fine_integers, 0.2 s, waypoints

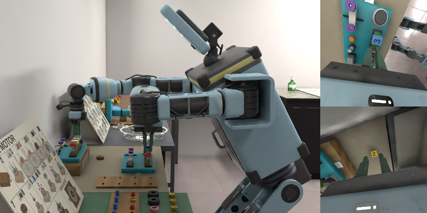R 692 -249 863, 0 0 -100, -9 -100 0, 30. L 376 -4 871, 0 0 -100, -100 2 0, 11. Base. Camera 446 1525 1297, -8 -98 -16, -100 7 2
69209,-24882,86296,31360,-1372,26,3031,37566,-395,87074,-21928,22479,-8,1137,0,0,0

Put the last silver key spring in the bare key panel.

68854,-24903,84534,31372,-1241,18,3031,37572,-406,86042,-21923,22476,-12,38,-1,7,0
